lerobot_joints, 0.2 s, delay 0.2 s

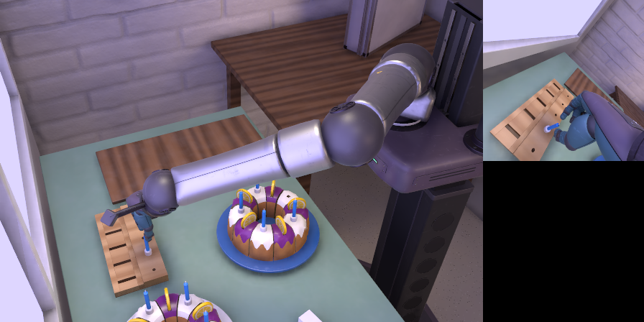R joints -43 79 -59 73 29 47 76, 653 16 99, 0 0 -100, 28 -96 0, 10, tips 15 29 124, 15 64 125, 6 43 74, -10 40 66, -21 40 59. Torso joints 818. Base. Camera 658 795 945, -21 -73 -65, -96 29 0
{"j1.pos": -43.4, "j2.pos": 79.4, "j3.pos": -59.0, "j4.pos": 72.8, "j5.pos": 28.7, "j6.pos": 47.2, "j7.pos": 75.8, "grip.pos": 10, "thumb_x.pos": 14.8, "thumb_y.pos": 29.0, "thumb_z.pos": 124.4, "index_x.pos": 15.2, "index_y.pos": 64.4, "index_z.pos": 125.0, "middle_x.pos": 6.4, "middle_y.pos": 43.4, "middle_z.pos": 74.1, "ring_x.pos": -9.6, "ring_y.pos": 40.4, "ring_z.pos": 65.8, "little_x.pos": -21.0, "little_y.pos": 39.6, "little_z.pos": 59.3, "t1.pos": 818.1, "forward.pos": 0.0, "left.pos": 0.0, "turn_left.pos": 0.0}

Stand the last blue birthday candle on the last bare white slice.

{"j1.pos": -42.7, "j2.pos": 82.3, "j3.pos": -57.8, "j4.pos": 71.4, "j5.pos": 29.3, "j6.pos": 45.8, "j7.pos": 77.3, "grip.pos": 11, "thumb_x.pos": 14.8, "thumb_y.pos": 28.8, "thumb_z.pos": 124.4, "index_x.pos": 14.9, "index_y.pos": 64.5, "index_z.pos": 125.0, "middle_x.pos": 6.3, "middle_y.pos": 43.3, "middle_z.pos": 74.1, "ring_x.pos": -9.7, "ring_y.pos": 40.5, "ring_z.pos": 65.4, "little_x.pos": -21.6, "little_y.pos": 39.7, "little_z.pos": 58.6, "t1.pos": 818.1, "forward.pos": -0.1, "left.pos": 0.0, "turn_left.pos": 0.0}
